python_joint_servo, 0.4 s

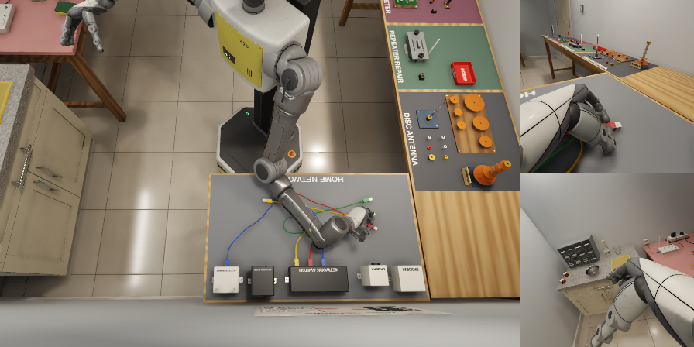R joints -35 109 60 134 -112 70 -40, 492 -338 435, 65 42 -63, 48 -87 -8, 104, tips 9 -10 133, 25 112 135, 7 113 135, -11 113 131. L joints 29 8 90 83 -80 -80 136, 127 738 10, -23 63 -74, 94 35 0, 1, tips 18 -38 122, 19 -63 123, 7 -49 68, -11 -46 60. Torso joints 731. Base. Camera 614 568 1277, -25 -22 -94, -71 71 2
right.servo_j([-0.616, 1.897, 1.051, 2.347, -1.961, 1.223, -0.705])
right.gripper.move(0.104)
right.move_thumb(0.009, -0.010, 0.133)
right.move_index(0.025, 0.112, 0.135)
right.move_middle(0.007, 0.113, 0.135)
right.move_ring(-0.011, 0.113, 0.131)
left.servo_j([0.498, 0.134, 1.579, 1.456, -1.391, -1.401, 2.366])
left.gripper.move(0.001)
left.move_thumb(0.018, -0.038, 0.122)
left.move_index(0.019, -0.063, 0.123)
left.move_middle(0.007, -0.049, 0.068)
left.move_ring(-0.011, -0.046, 0.060)
torso.move(0.731)
base.move(0.000, 0.000, 0.000)

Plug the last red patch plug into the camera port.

left.servo_j([0.496, 0.133, 1.580, 1.449, -1.389, -1.397, 2.373])
left.gripper.move(0.010)
left.move_thumb(0.017, -0.033, 0.123)
left.move_index(0.018, -0.070, 0.124)
left.move_middle(0.007, -0.047, 0.077)
left.move_ring(-0.011, -0.043, 0.072)
